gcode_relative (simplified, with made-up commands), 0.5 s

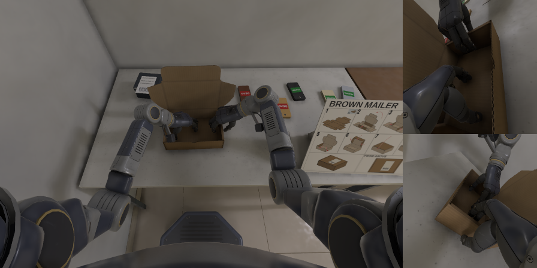R 504 -82 38, 4 16 -99, -5 99 16, 33, tips 15 23 124, 23 71 125, 3 69 125, -10 42 55, -22 41 53. L 497 70 16, 2 -1 -100, -52 86 -1, 80, tips 13 1 124, 24 -94 126, 6 -94 125, -10 -41 64, -21 -39 58. Base. Head 0 59. Camera 93 0 683, 51 0 -86, 0 -100 0

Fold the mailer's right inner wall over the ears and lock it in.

T1 G91 G1 X0.0 Y0.0 Z0.0 A0.0 B0.0 C0.0 S46.6
T1 M100 (thumb) 0.0 2.0 1.2
T1 M100 (middle) 1.0 1.1 0.4
T1 M100 (ring) 0.4 -1.5 6.9
T1 M100 (little) 0.5 -1.1 3.1
T2 G91 G1 X-0.2 Y-0.3 Z0.2 A0.0 B0.0 C0.0 S79.0
